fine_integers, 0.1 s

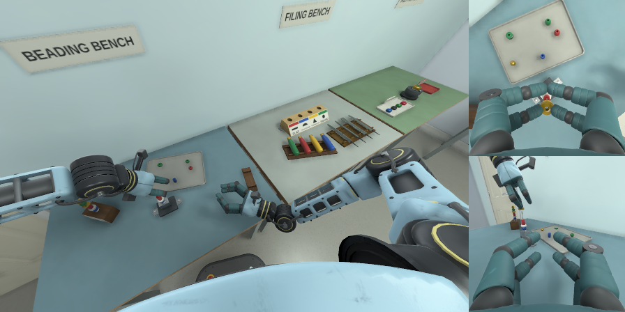R 360 -24 98, 56 83 0, 83 -56 -1, 18, tips 19 -17 132, 19 17 131, -19 17 131, -19 -17 131. L 415 189 141, 35 -15 -93, -39 -92 0, 0, tips 19 7 108, 19 -7 108, -19 -13 109, -19 13 109. Base. Camera 126 -16 617, 59 -13 -79, -21 -98 0
35966,-2351,9756,-16287,-8604,-16285,1843,1858,-1725,13164,1857,1738,13074,-1857,1738,13115,-1857,-1727,13119,41501,18852,14076,29515,-6013,5826,0,1857,701,10830,1857,-691,10804,-1857,-1312,10932,-1857,1325,10920,0,0,0

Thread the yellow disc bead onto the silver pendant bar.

35961,-2367,9756,-16285,-8603,-16287,1910,1858,-1789,13161,1857,1746,13069,-1857,1746,13110,-1857,-1732,13114,41541,18785,12358,29517,-6016,5828,0,1857,423,10657,1857,-299,10519,-1857,-663,10529,-1857,676,10518,0,-8,1
